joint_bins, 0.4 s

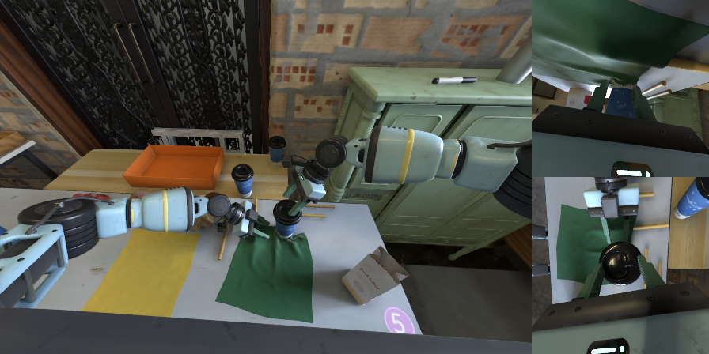R joints 113 29 -108 92 112 -55 -49, 498 -53 182, -9 42 -90, 98 21 0, 60. L joints 85 32 -98 87 107 -32 123, 476 22 46, 1 -71 -70, 100 -1 4, 42. Torso joints 459. Base. Head 3 45. Camera 162 4 628, 71 4 -71, 5 -100 0

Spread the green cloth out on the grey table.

125 125 126 130 124 133 132 120 124 115 126 117 126 129 135 96 128 128 128 128 128 128
